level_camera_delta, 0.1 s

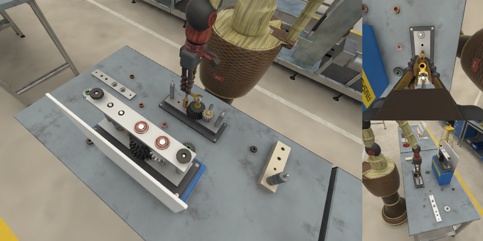R 68 495 461, -1 100 -2, 58 2 82, 20. Base. Camera 675, 7 86 51, 100 -8 0

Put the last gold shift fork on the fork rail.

R500512500500500500480 B500500500
